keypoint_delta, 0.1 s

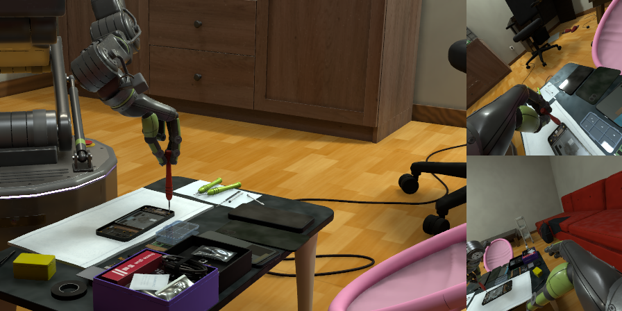R -563 278 1194, 85 50 16, 31 -22 -93, 96, tips 15 -12 123, 21 106 124, 4 106 125, -13 107 122, -28 104 102. L -121 403 1335, 15 99 0, -73 11 -68, 0, tips 13 -42 124, 25 -57 127, 5 -51 124, -11 -43 56, -22 -42 51. Camera 796, 1 28 96, 100 -2 0

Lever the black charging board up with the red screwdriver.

R500500500500500500500500500 L501496500499499500499499500t502493497i497508497m500502499r500500500l500500500
